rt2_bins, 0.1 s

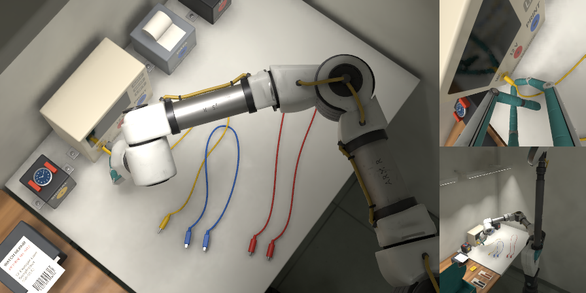R 703 -163 891, 49 -3 -87, -87 4 -49, 36, tips 0 54 154, 8 6 198, -6 6 198. Base. Camera 289 23 2263, 16 -23 -96, -82 -57 0

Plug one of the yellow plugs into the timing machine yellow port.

0 129 128 128 128 128 128 196 128 128 128 128 128 128 128 128 128 128 128 128
